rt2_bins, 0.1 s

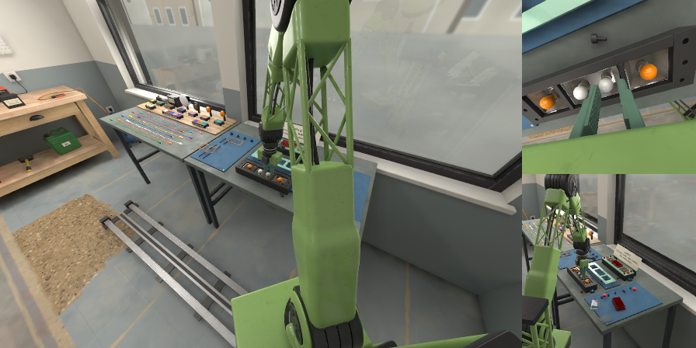R 654 -52 872, 0 0 -100, -79 -61 0, 29. Base. Head -16 42. Camera 20 172 1474, 71 -20 -67, -28 -96 0

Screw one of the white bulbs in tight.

0 129 129 124 129 128 130 185 128 128 128 128 128
